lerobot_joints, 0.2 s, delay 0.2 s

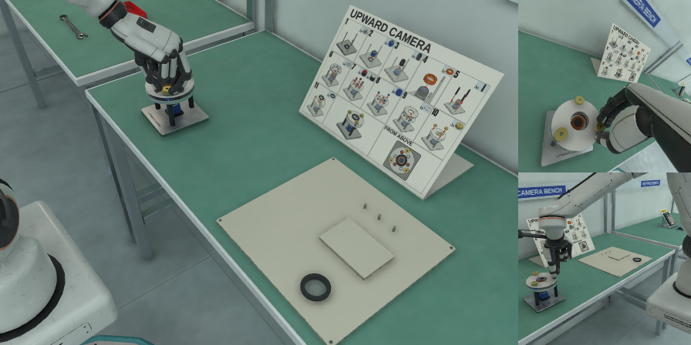R joints -45 22 101 -63 73 91, 554 309 127, 2 2 -100, 72 -69 0, 16, tips 22 48 176, 34 86 179, 9 85 177, -15 60 82, -31 59 74. Torso joints 503. Camera 101 -565 720, 48 56 -68, 76 -65 0
{"j1.pos": -45.1, "j2.pos": 22.3, "j3.pos": 100.8, "j4.pos": -63.1, "j5.pos": 73.5, "j6.pos": 91.2, "grip.pos": 12, "thumb_x.pos": 21.6, "thumb_y.pos": 47.7, "thumb_z.pos": 176.3, "index_x.pos": 33.8, "index_y.pos": 86.3, "index_z.pos": 178.6, "middle_x.pos": 9.2, "middle_y.pos": 84.6, "middle_z.pos": 177.1, "ring_x.pos": -14.6, "ring_y.pos": 59.6, "ring_z.pos": 81.5, "little_x.pos": -30.8, "little_y.pos": 58.5, "little_z.pos": 74.4, "t1.pos": 502.8}

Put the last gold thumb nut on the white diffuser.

{"j1.pos": -42.9, "j2.pos": 39.6, "j3.pos": 73.9, "j4.pos": -63.2, "j5.pos": 114.1, "j6.pos": 101.0, "grip.pos": 1, "thumb_x.pos": 22.2, "thumb_y.pos": 52.5, "thumb_z.pos": 175.0, "index_x.pos": 32.8, "index_y.pos": 81.7, "index_z.pos": 177.2, "middle_x.pos": 8.9, "middle_y.pos": 82.7, "middle_z.pos": 176.8, "ring_x.pos": -14.8, "ring_y.pos": 60.0, "ring_z.pos": 81.1, "little_x.pos": -30.2, "little_y.pos": 58.5, "little_z.pos": 74.5, "t1.pos": 502.8}
